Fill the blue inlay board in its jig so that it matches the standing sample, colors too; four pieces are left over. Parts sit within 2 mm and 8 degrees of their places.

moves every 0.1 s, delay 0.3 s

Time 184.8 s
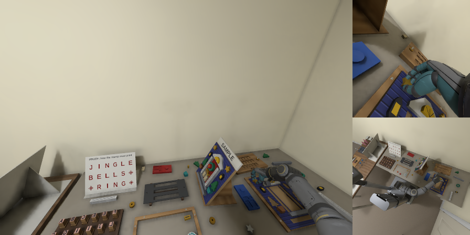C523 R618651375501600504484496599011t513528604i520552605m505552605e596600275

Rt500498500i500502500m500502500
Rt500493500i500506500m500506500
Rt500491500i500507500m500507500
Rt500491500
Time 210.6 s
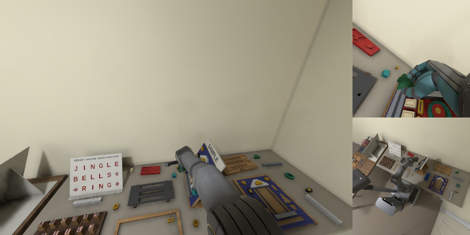C523 R509625370501600503503497600021t513523604i520557605m505556604e535553272

R519483448501481499500
R524483436501476499500
R531485427501472500500
R538491429501470499500
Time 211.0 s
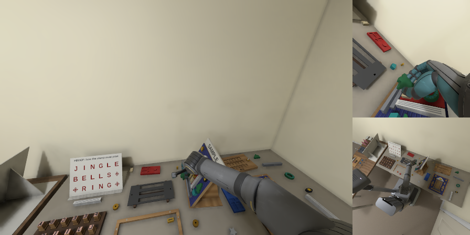C523 R513620355501600504483496599021t513523604i520557605m505556604e563559264

R550500442500468499500e555593457
R561509459500466499500t501516495m500494498e536589464
R570515478500466500500e523580480
R574518493500467500500
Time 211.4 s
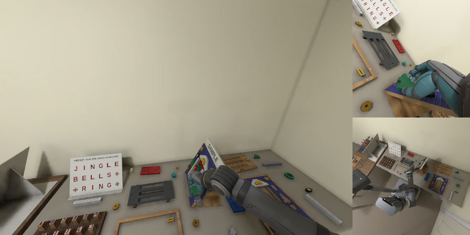C523 R525616332499600507451493587021t513523604i520557605m505556604e589587248

R576520507500470500500
R577521517500472499500
R577522524500473499500
R577522527500474499500e510514542
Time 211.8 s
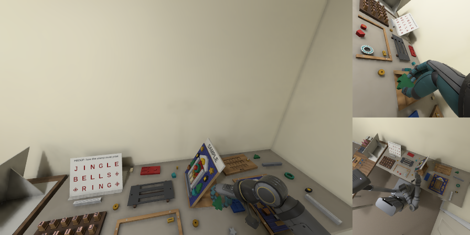C523 R549622327496600508421492561021t512523604i520557605m505556605e596612244

R578522528500475500500e508508548
R577522527500475500500
R571520524500477500500
R563517520500480499500e497469543
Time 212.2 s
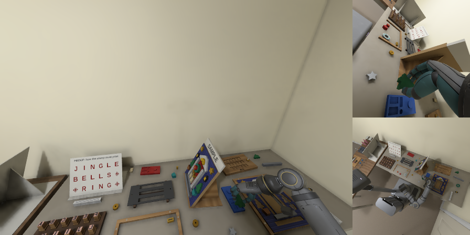C523 R572628334493599507407491536021t512523604i520557605m505556605e599618252

R550513515500484499500e494464536
R538509510500489498500e493469528
R525512506501493499500e495485520
R516517503e498493511
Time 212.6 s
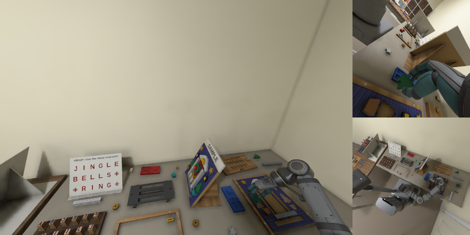C523 R597636343489599505401489507021t512523604i520557605m505556605e599612273

R508522501500498499500e499497503
R503523500
R501519500
R500513500
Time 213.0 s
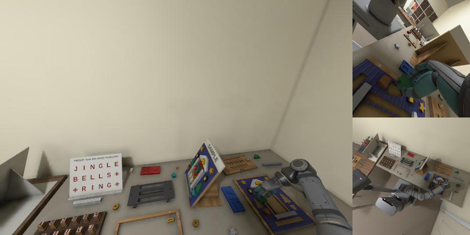C523 R604642344489599505401489500021t512523604i520557605m505556605e598609278

hold
R500502501
hold
hold
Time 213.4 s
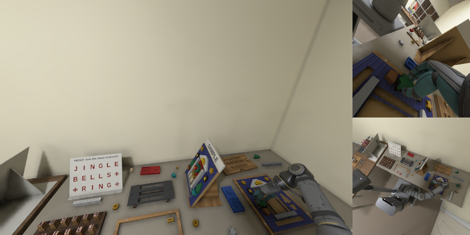C523 R604647344490599505401490500021t512523604i520557605m505556605e598610277

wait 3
R499500500
hold
hold
R499500501
hold
hold
